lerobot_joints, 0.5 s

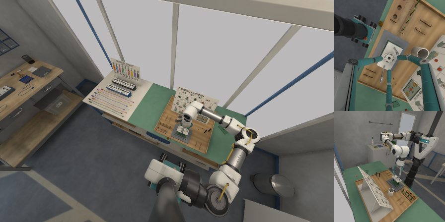R joints 86 23 -94 103 -94 85 -98, 417 28 169, -1 0 -100, 100 -4 -1, 49, tips 0 -29 200, 30 16 200, -26 15 200. Torso joints 489. Base. Camera 37 22 1136, 43 20 -88, 42 -91 0
{"j1.pos": 86.4, "j2.pos": 23.2, "j3.pos": -94.1, "j4.pos": 102.6, "j5.pos": -94.4, "j6.pos": 85.4, "j7.pos": -98.0, "grip.pos": 28, "thumb_x.pos": 0.0, "thumb_y.pos": -29.4, "thumb_z.pos": 199.5, "index_x.pos": 29.6, "index_y.pos": 16.3, "index_z.pos": 199.8, "middle_x.pos": -26.5, "middle_y.pos": 14.6, "middle_z.pos": 200.1, "t1.pos": 489.4, "forward.pos": 0.0, "left.pos": 0.0, "turn_left.pos": 0.0}

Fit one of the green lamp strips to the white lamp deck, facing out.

{"j1.pos": 90.3, "j2.pos": 20.9, "j3.pos": -88.7, "j4.pos": 101.6, "j5.pos": -88.8, "j6.pos": 88.5, "j7.pos": -56.3, "grip.pos": 11, "thumb_x.pos": 0.0, "thumb_y.pos": -15.7, "thumb_z.pos": 199.5, "index_x.pos": 13.8, "index_y.pos": 7.6, "index_z.pos": 199.8, "middle_x.pos": -13.3, "middle_y.pos": 7.6, "middle_z.pos": 200.1, "t1.pos": 489.4, "forward.pos": 0.0, "left.pos": 0.0, "turn_left.pos": 0.0}
